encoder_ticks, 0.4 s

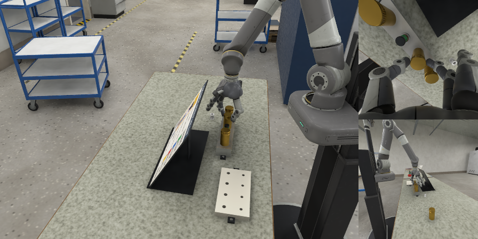R joints 55 19 31 136 -28 34 39, 389 -160 115, 0 0 -100, 56 -83 0, 39, tips 0 -32 176, 30 103 173, 0 30 178, -30 94 176. Torso joints 856. Base. Camera 652 1032 854, -3 -84 -54, -100 4 -2
2669,2264,2396,3594,1729,2430,2494,39,0,-32,176,30,103,173,0,30,178,-30,94,176,856,0,0,2048

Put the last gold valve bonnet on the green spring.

2668,2264,2395,3594,1729,2430,2496,53,0,-39,176,30,118,163,0,38,178,-30,118,162,856,0,0,2048
